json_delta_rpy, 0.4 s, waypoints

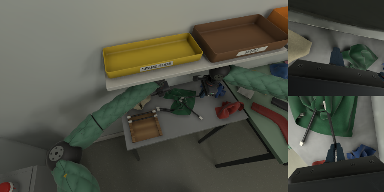R 769 -202 51, 0 6 -100, 98 -18 -1, 7. L 848 25 15, 12 -24 -96, 0 -97 25, 0. Base. Camera 417 211 748, 52 -9 -85, -21 -98 -3

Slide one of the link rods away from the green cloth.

{"right": {"position": {"x": -0.3, "y": -1.5, "z": 0.9}, "rotation": {"roll": -0.8, "pitch": 0.2, "yaw": 0.0}}, "left": {"position": {"x": 0.8, "y": 1.8, "z": -3.4}, "rotation": {"roll": -0.2, "pitch": -0.2, "yaw": 0.1}}, "base": {"forward": -0.1, "left": 0.0, "turn_left": 0.0}}
